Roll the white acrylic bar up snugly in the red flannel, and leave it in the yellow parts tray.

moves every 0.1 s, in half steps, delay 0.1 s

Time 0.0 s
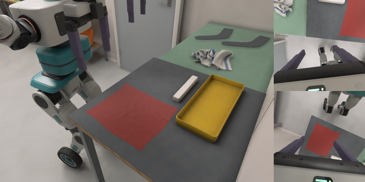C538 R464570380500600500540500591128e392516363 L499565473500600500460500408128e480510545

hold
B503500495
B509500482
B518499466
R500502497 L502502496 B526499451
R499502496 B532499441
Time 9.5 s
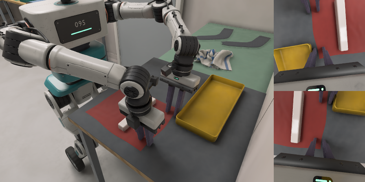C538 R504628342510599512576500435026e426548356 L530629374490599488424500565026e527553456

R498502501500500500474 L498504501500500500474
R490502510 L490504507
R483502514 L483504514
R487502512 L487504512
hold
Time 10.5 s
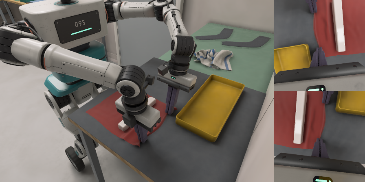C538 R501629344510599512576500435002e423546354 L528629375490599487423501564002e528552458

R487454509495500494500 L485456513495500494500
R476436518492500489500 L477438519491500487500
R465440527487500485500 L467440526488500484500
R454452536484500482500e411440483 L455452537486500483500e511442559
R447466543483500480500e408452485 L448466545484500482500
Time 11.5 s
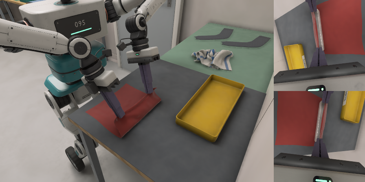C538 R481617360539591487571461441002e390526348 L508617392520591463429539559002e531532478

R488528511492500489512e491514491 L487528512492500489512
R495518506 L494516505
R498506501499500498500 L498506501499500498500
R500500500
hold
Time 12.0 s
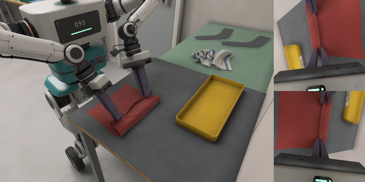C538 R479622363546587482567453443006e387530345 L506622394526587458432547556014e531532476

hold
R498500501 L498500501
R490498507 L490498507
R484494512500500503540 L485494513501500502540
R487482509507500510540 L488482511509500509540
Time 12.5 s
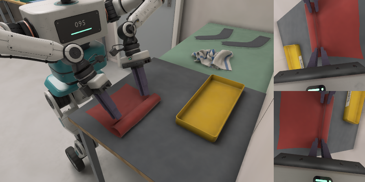C538 R478621364546587482567453443024e386530345 L504621395525587458432547557014e531532477

R497474502514500517533 L495474504514500517540
R513474493520500525500 L508474487520500525540
R528480487524500530500 L517482476524500530540
R535494487523500528500 L521502470524500530535
R532504487519500523500 L521520470520502525500
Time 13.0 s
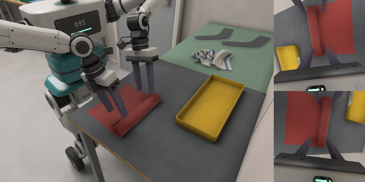C538 R480615362527596498574478437068e390529347 L506616393507596474425522562063e531533478

R530502483516500518500 L518526477515502521500
R529498479513500515500 L514524485513500518500
R528498480511500512500 L510524493508500511500
R523500481506500508500 L505522496505500506460
R517498486502500503500 L502516499501500502460
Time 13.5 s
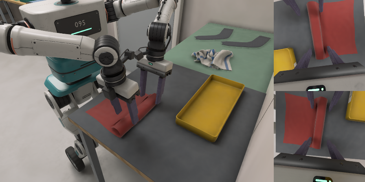C538 R488616358511599511576499435068e406536348 L510623388490599487424501565067e532542469

R512500489 L500510500500500500460
L500506500500498500460
L502502499500498500460
hold
L500502500
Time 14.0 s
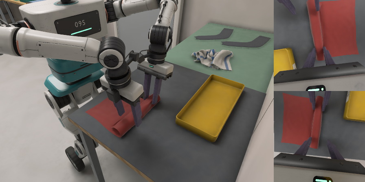C538 R490616356510599512577500436068e409538349 L510624388490599488423500564032e532544469

hold
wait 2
R512500489 L503500498487500482500e498474514
R525502480 L506498495471500464500
R528506480 L508498497463500453500
R528510480 L509496496459500450500e483448510
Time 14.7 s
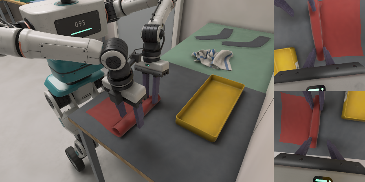C538 R493616353510599512576500436068e412539350 L510624388503597477424517563032e532539472

R518512484 L509498496458500449500e477460489
R505514494 L506502495460500448500
R498512501 L502500496462500454500
R495508504 L500500497469500463500
R495504504 L500500497478500476510
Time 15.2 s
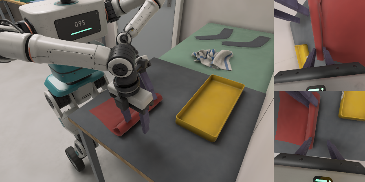C538 R496619351510599512576500436068e415542351 L511623387543570443446570546031e528533468

L500500497490498490506
L503500498498498497500
hold
R498502501 L498502501
R493502507 L490498507
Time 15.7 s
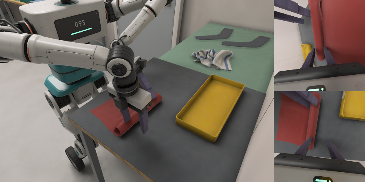C538 R496619351510599512576500435068e415542350 L511623387550559437454580539037e527537463

R487502512e488488497 L483496514501500502500
R483502514e485486496 L478494518504500505500
R479500515 L483490517513498515531
R476496518 L488482514531498532500
R475494520 L496478505541500547500e525478576
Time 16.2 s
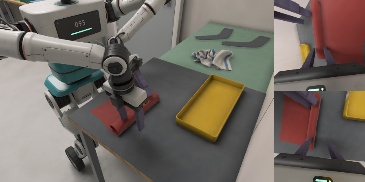C538 R492619354510599512576500436068e411539349 L507622391547565440450575542037e527535465

R477496519 L507486490544500557500e539532561
R482504516 L515500484545500559500e536568523
R488514511 L515512487544500557500e519568486
R489518508 L509520491538502549500e503550466
R494518505 L504518495525502531500
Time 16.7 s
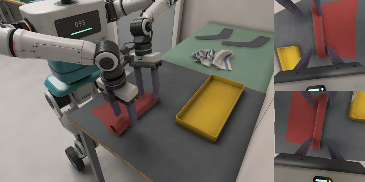C538 R486620359511599512576499436068e406537348 L509620389506597475425520562068e534542474

R497514502500500500460 L500512497512500516460
R498510501500500500460 L500510500505500506460
R500508500501500502460 L500510500501500502460
hold
R500500500500500500460
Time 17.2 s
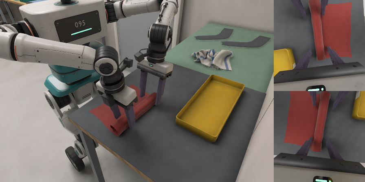C538 R485623360510599512576500435051e406538347 L509623388489599488424499564068e533548469

R500500500499500498490 L501500502499500498460
R500502500500500500490 L503500500499500498490
R502500499500500500490 L503502500500500500490
L503502500500500500490
L502502499500500500490
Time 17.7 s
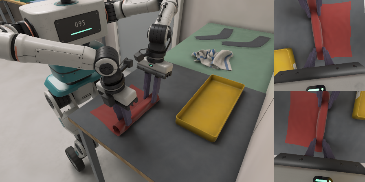C538 R485623360510599512576500435028e406539347 L509623388490599488423500564028e533548469

hold
hold
hold
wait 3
R502500496486500483500 L504500499487500482500
R504498495472500468500 L506498498473500465500
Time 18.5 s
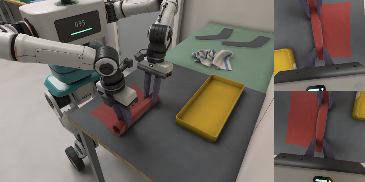C538 R486623360512599511576498435028e406539347 L510623388491599487423502564028e533548469

R502496496466500460500 L504498499468500459500
R504498495466500460500e459448512 L504500499469500461500
R501500494467500462500 L504500499469500461500
R499502496470500465500 L504502499470500462500
R500504497471500467500e484526482 L504504499471500464500
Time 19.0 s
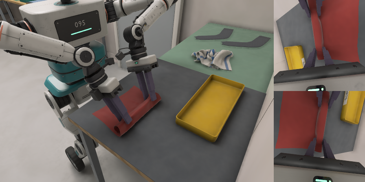C538 R486622359546587481567452444028e394527349 L510622388526587458433548556028e534541475

R500504497473500465500e481568464 L504504499473500465500
R502504496473500465500e484592460 L503504498474500467500
R502504496474500467500e488594467 L503504498475500469500
R502504499481500477500 L502504499480500475500
R502502499488500487510e496546488 L500502500488500484510
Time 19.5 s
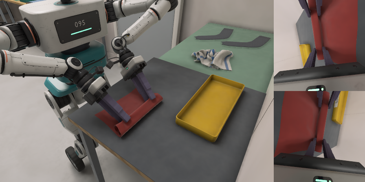C538 R486623359569561462548422460028e390544341 L510623387549561438452578540028e532545468

R502502499494500492506 L500502500495500494506
hold
hold
hold
hold
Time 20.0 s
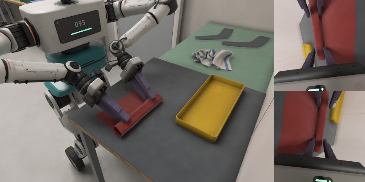C538 R487623359572556460544418463034e390551339 L511623387552557436456582537034e531547465

R498500501 L498500501
R492500506 L492498506
R484498512 L485496513e495494494
R478494518502500503500 L478494518502500503500e494490495
R478492518506502508534 L478492518506500505534
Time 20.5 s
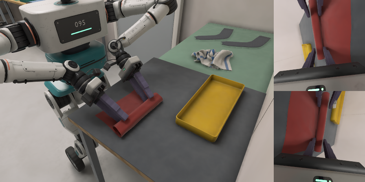C538 R485623360572557460544418463034e389551339 L509623389551557436456582537034e531547464

R484490512515502521500 L485490513516500518500
R489486505526500533500 L493484507526498533500e517476554
R495480504531500539500 L495480504534498540500e527502562
R506486498535500541500e501468512 L502482496534500540500e525516548
R516496491536500543500e519514499 L513488491532502541500e514510529
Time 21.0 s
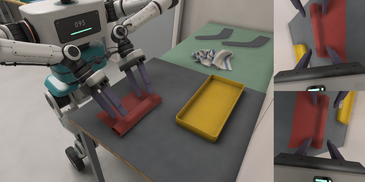C538 R481619363554580473562441448068e386538342 L505619392535580452438558552068e534544473

R517506486537500545500e541538495 L518488484532500541500e505506511
R513512488540500548500e563536502 L523490481533500543500e498510487
R511520492541500547500 L525494480535502541500
R509522496529500533500 L525496480529500536500
R506520498516500518460 L520500480522500526500
